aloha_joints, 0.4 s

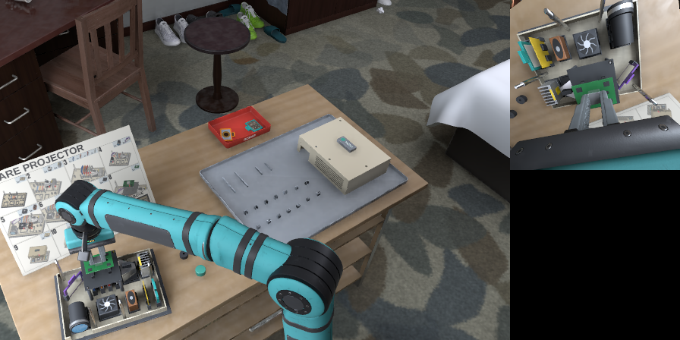R joints -9 4 100 0 77 44, 682 96 123, 0 0 -100, 57 82 0, 19. Camera -11 498 1216, 35 -60 -72, -83 -55 6
[-0.153, 0.062, 1.739, 0.001, 1.339, 0.761, 0.17]

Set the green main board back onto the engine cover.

[-0.152, 0.066, 1.749, 0.001, 1.326, 0.769, 0.08]
